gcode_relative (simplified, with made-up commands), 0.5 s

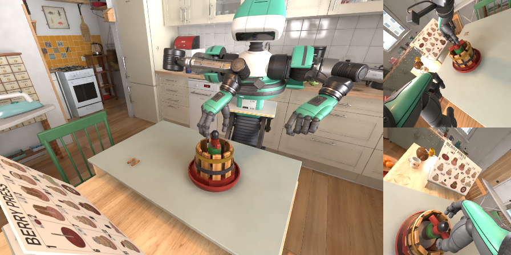R 508 -37 298, 0 0 -100, 82 -57 0, 60, tips 15 9 125, 24 84 125, 6 84 125, -9 40 66, -21 39 60. L 427 222 299, 0 0 -100, -71 70 0, 31, tips 16 -16 107, 16 -79 108, 6 -44 74, -10 -40 66, -22 -39 60. Base. Camera 1035 132 595, -80 -39 -45, -43 90 -3

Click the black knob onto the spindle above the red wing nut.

T1 G91 G1 X-7.4 Y-17.3 Z23.4 A0.0 B0.0 C7.9 S60.1
T2 G91 G1 X0.0 Y0.0 Z0.0 A0.0 B0.0 C0.0 S30.9
